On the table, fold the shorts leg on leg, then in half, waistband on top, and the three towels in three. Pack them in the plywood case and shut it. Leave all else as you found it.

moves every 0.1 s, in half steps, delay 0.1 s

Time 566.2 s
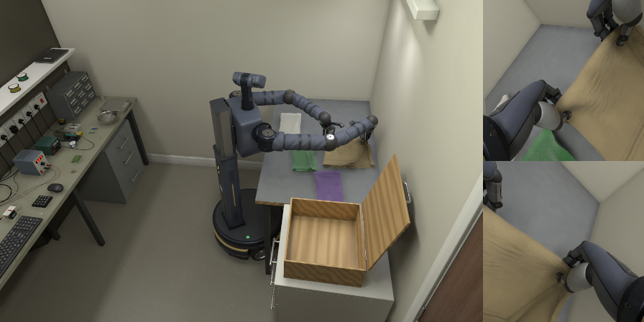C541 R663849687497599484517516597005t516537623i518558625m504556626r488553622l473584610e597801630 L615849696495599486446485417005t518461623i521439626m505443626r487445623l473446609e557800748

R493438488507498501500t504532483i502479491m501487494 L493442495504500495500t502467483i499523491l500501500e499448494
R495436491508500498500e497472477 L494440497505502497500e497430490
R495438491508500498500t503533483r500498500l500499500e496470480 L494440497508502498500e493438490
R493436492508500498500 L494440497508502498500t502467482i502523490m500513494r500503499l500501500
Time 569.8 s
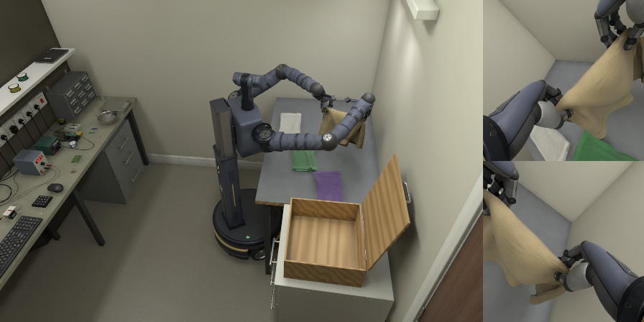C541 R651799679500600500530500595004t521536624i529556625m506555627r487548622l473575609e590781609 L607799701500600500429500430003t523460623i523439626m505445626r488449622l473448609e546757752

Rl500499500
hold
Rl500499500
Rl500499500
R496494500500502500500 L497494504500502500500
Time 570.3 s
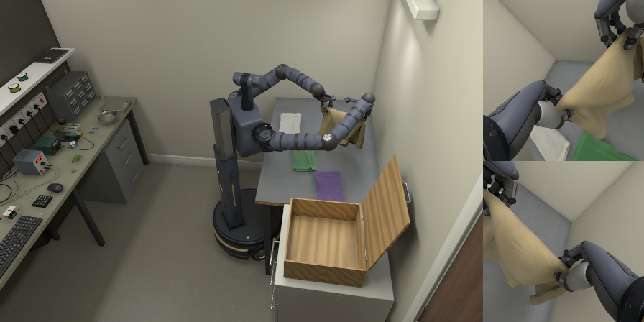C541 R651799679500600500530500595004t521536624i529556625m506555627r487548622l472574609e590781609 L607799701500600500429500430003t523460623i523439626m505445626r488449622l473448609e546757752

R487484498502506499500l500498500 L495484512500508500500
R477470496502512499500 L491472521502514499500
R468458495502520499500 L488460532502520499500
R459452495501524497500l500498500 L487452539501524497500
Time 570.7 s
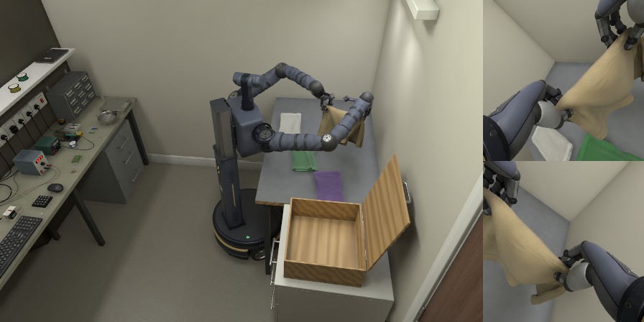C541 R649796678500600501535499594004t521536624i529556625m506555627r487548622l472572609e589780606 L606796704500600501425501434003t524460623i523439626m505445626r488449622l473448609e544755755

R457452501503524496500 L492450543501526497500
R459454504504524498500l500498500e480474477 L494454544504526498500
R463458507502524499500l500497500 L499458544502526499500
R463460511502526499500 L501460543501528497500
